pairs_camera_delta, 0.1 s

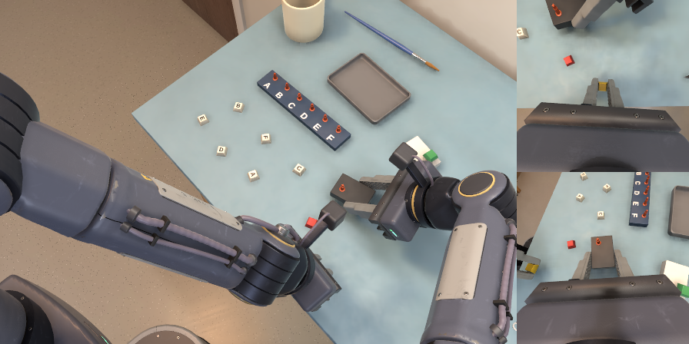R 161 37 788, -51 -2 86, 56 -77 31, 40. L 90 143 744, 40 19 90, 58 71 -40, 17. Camera 1573, -10 -43 -90

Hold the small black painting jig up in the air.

R: position x=-4 y=+5 z=-36 rotation rx=-0.6 ry=-2.7 rz=-5.3 grip=-40 | L: position x=-3 y=-17 z=-36 rotation rx=+0.5 ry=+2.1 rz=+4.5 grip=-10
